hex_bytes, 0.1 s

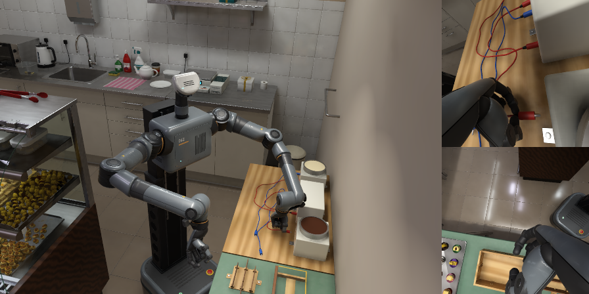R -28 1003 889, 49 58 -65, -55 78 28, 13, tips 17 26 108, 26 67 109, 6 44 75, -13 40 67. L 345 1220 1303, 14 91 -39, 27 -41 -87, 0, tips 17 -36 107, 24 -53 109, 6 -44 68, -13 -41 60. Base. Camera 1254, 2 49 87, 100 -3 0

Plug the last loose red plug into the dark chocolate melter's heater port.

800800800800800800DC480080080080080080080080080080080080082E81780F8037F181AFFE800800800800800800800800800800800800800800800
